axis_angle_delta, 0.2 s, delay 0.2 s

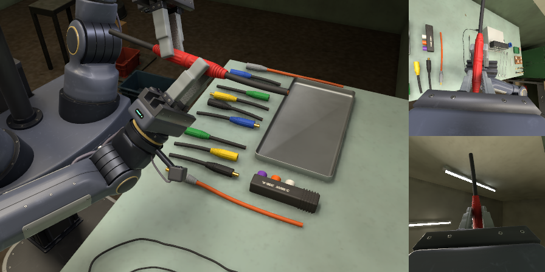R 502 58 347, 38 62 68, 0 74 -68, 21. L 434 65 356, 50 -45 -74, 0 -86 51, 21. Camera 776 -342 640, -42 62 -66, 82 57 1

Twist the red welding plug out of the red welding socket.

right position: -0.1 0.0 0.1; rotation: 0.99 -0.08 0.10 0.9; gripper: 0.0
left position: 0.1 0.0 0.0; rotation: -0.98 0.19 -0.05 1.2; gripper: 3.6
